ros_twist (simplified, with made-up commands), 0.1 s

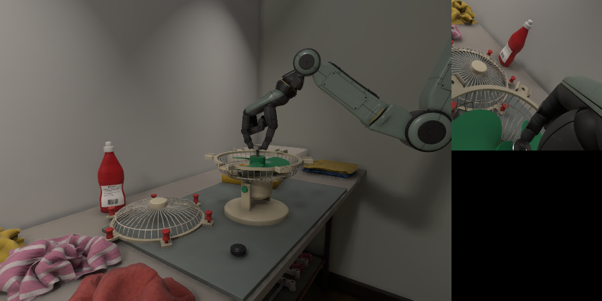R 626 16 226, 2 0 -100, 100 -8 2, 10, tips 20 37 149, 21 78 150, 8 54 76, -13 52 67. Base. Camera 482 812 347, 29 -94 -17, -96 -29 0

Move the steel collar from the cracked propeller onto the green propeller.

twist: {linear: {x: 0.001, y: 0.000, z: -0.009}, angular: {x: 0.00, y: 0.00, z: 0.00}}
gripper: {position: 0.000}
thumb: {thumb_x: 0.000, thumb_y: 0.000, thumb_z: 0.000}
index: {index_x: 0.000, index_y: 0.000, index_z: 0.000}
middle: {middle_x: 0.000, middle_y: 0.000, middle_z: 0.000}
ring: {ring_x: 0.000, ring_y: 0.000, ring_z: 0.000}
cmd_vel: {linear: {x: 0.000, y: 0.000}, angular: {z: 0.00}}
